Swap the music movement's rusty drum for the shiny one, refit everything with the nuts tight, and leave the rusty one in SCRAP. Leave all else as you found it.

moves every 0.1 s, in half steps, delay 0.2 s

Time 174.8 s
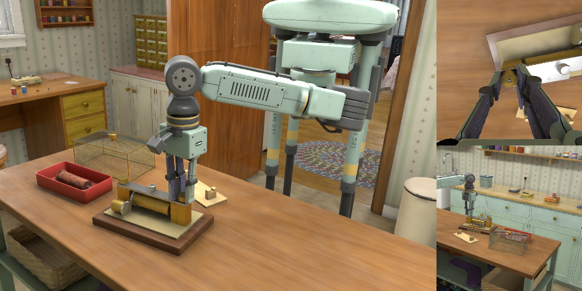C522 R482597427500600500427500568023e567555449

hold
hold
hold
R500500500500514500500
R500500500500532500500e502500500
R500500500500536500500
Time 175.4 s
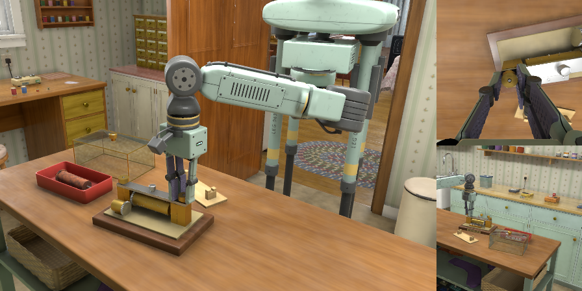C522 R482597427500600500422500562023e567555449

R502500500500530500500
hold
R502500500500508500500
hold
hold
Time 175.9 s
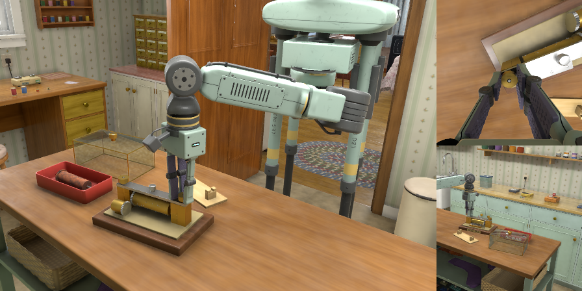C522 R482597427500600500437500578023e567556449

R502500500500504500515
hold
hold
hold
hold
hold
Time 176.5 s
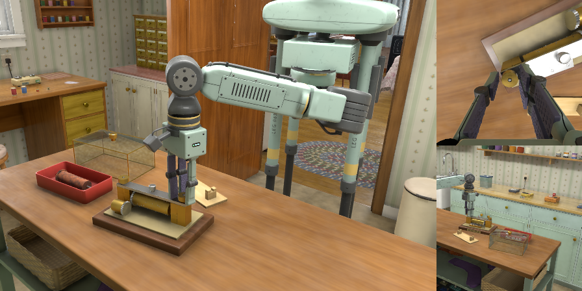C522 R482597427499600500438500579037e568556449

R500488500
R500470500
R495460509498500502508e493476505
R485464522496498504500e493478505
R473476543493498507500e498484504
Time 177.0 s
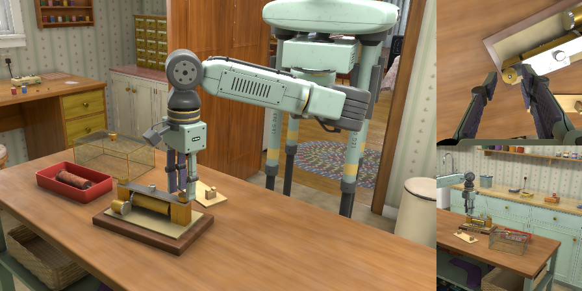C522 R482592427499600500439500579038e567555449

R460488564491496511500e498488504
R452494581488494515500e496490504
R447494589488494517500e490492503
R443494594488496517500e479486506
R443494596486494516500e467482508
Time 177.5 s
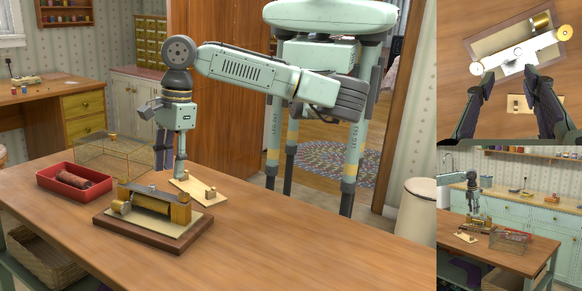C522 R472588443490599491436501577046e566550451

R443496594486494516500e463482510
R443494594486494518500e456480513
R445494592486494516500e450476516
R445494596486496516500e437478521
R445494596486496516500e423502519
